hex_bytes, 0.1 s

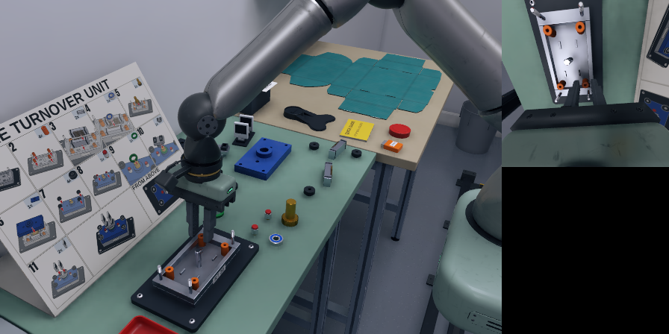R -83 555 638, -5 99 -9, -88 0 48, 21. Base. Camera 1467, 1 54 84, 100 -1 0

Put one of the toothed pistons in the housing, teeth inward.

7AF7E17218087FE7E4CEC800800800
